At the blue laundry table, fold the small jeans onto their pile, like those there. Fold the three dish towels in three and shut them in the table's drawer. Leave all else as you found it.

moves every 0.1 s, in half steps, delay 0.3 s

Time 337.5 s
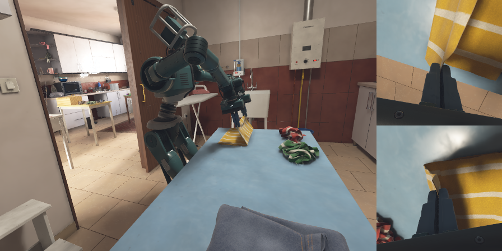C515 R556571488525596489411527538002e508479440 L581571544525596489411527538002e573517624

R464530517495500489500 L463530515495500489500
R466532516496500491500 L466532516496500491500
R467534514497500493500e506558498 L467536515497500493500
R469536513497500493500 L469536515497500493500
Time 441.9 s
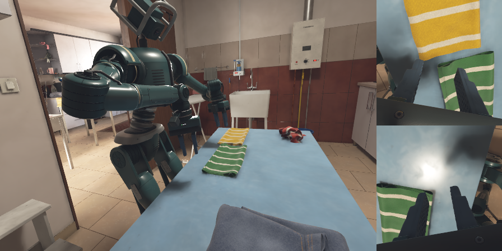C515 R496569408513599495401513505031e445507350 L542569495518598494562484423044e530531571

L567498511504528488500
L567498511504528488500
L567500510502528488500e505478511
L566500508502528488500
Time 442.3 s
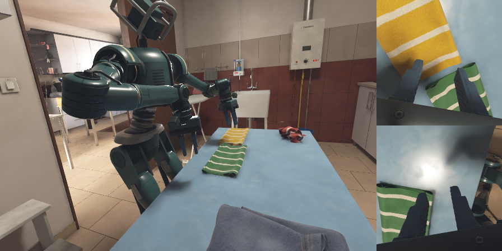C515 R496569408513599495401513505031e445507350 L557568498524597491543481412044e531526575

R500498500 L566500508504528488500
L565500506505526487500
L565504506507526484500
L567510505507526484500
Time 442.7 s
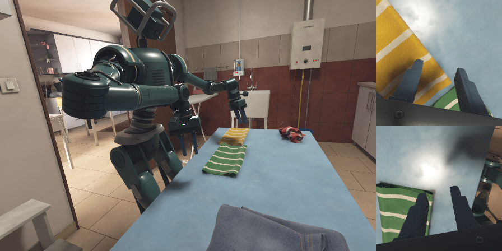C515 R496569408513599495401513505031e445507350 L571568499530594488521480404044e532522577

L567514505508524484500
L566518503508524482500
L564522502506526483500
L564524502507526484500
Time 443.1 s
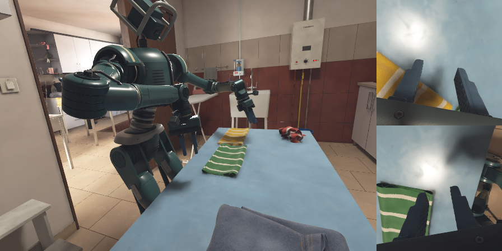C515 R496569408513599495401513505031e445507350 L586570501538591486500484401044e533522575

L565526501508524484500
L565528500508524484500
L558526498507522484500
L549522499505520487500e508502484
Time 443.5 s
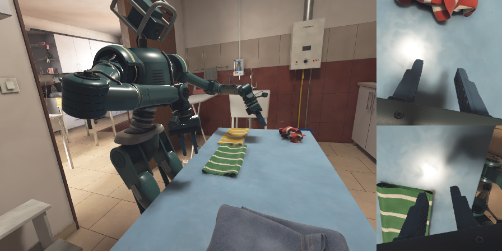C515 R496569408513599495401513505031e445507350 L600575501546587482480491402044e535524572

L536518498504516490500e508498488
L523512499501510493500
L513506499501504497500
hold
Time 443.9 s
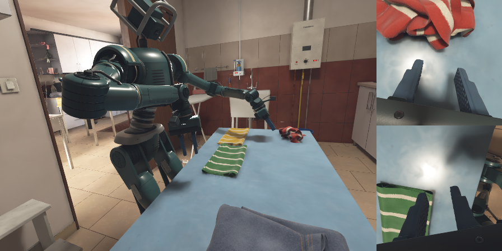C515 R496569408513599495401513505031e445507350 L612580501552583479464499407044e537525568

hold
hold
L500502500
L502506499
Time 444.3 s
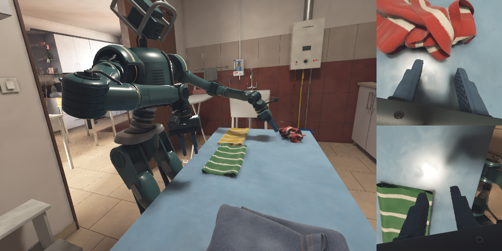C515 R496569408513599495401513505031e445507350 L615581500553582478461500408044e537525567

L506508498
L506510498
L506510498
L506510498
L506508498
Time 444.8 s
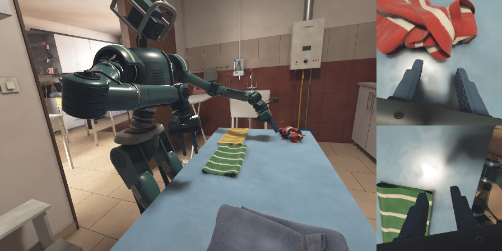C515 R496569408513599495401513505031e445507350 L615583500553582478461500408044e537526566

L506508498
L506510498
L506510498
L506508498
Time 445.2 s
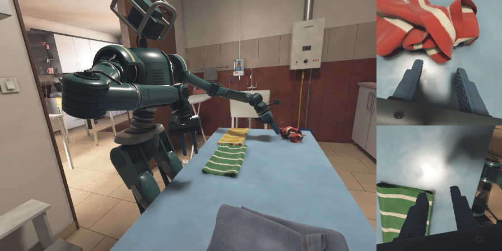C515 R496569408513599495401513505031e445507350 L617585500553582478461500408044e538527565

L506508498499500498500
L507508497
L506510498
L506510498
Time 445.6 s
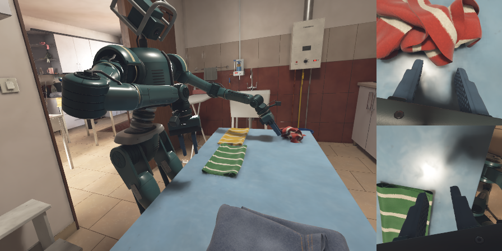C515 R496569408513599495401513505031e445507350 L618587499553582478461500408044e538528563

L506510498
L507508497
L507508497
L506508498
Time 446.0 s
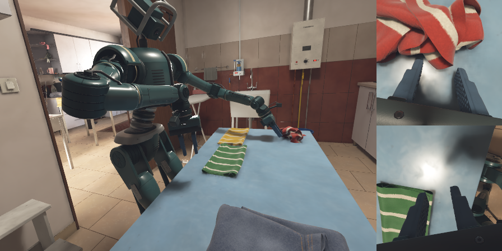C515 R496569408513599495401513505031e445507350 L619589499553582478461500408044e538529561

L506508500
L506508500
L504506498
hold
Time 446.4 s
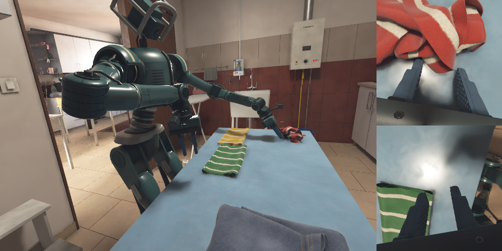C515 R496569408513599495401513505031e445507350 L621591498553582478461500408044e539529559

hold
L503500501500500500460
L505500502500500500460
L504500500500500500460
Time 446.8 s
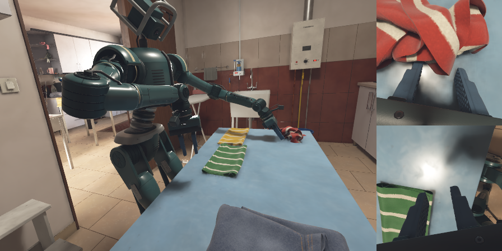C515 R496569408513599495401513505031e445507350 L621592498553582478461500408044e539530559

L503500501
hold
hold
hold
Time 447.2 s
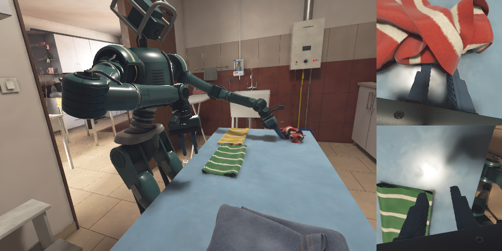C515 R496569408513599495401513505031e445507350 L622592498553582477461500408014e539530558

hold
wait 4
L500488500
L500474500
L501458497
